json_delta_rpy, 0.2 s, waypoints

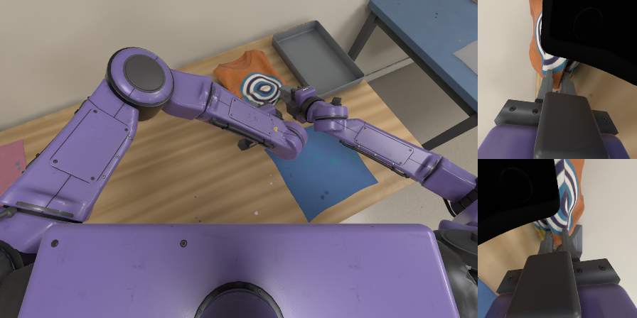R 568 -146 65, 78 38 -49, 44 22 87, 20. L 511 -35 64, 78 38 -50, -45 -22 -87, 20. Base. Head 0 68. Camera 107 0 652, 37 0 -93, 0 -100 0

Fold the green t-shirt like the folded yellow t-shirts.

{"right": {"position": {"x": -11.7, "y": -6.1, "z": 2.1}, "rotation": {"roll": -0.5, "pitch": 1.5, "yaw": 0.0}}, "left": {"position": {"x": -12.7, "y": -6.1, "z": 3.1}, "rotation": {"roll": -0.5, "pitch": 1.5, "yaw": 0.0}}, "base": {"forward": 0.1, "left": 0.0, "turn_left": 0.0}}
